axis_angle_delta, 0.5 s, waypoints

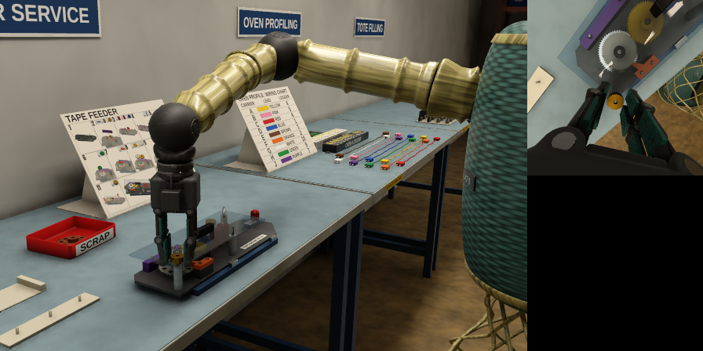R 731 50 93, 0 0 -100, -100 1 0, 30. Base. Camera 550 985 488, 3 -97 -25, -100 -3 2

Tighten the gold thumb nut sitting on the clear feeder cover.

position: 0.0 0.0 0.0; rotation: 0.00 0.00 1.00 58.8
base: 0.0 0.0 0.0
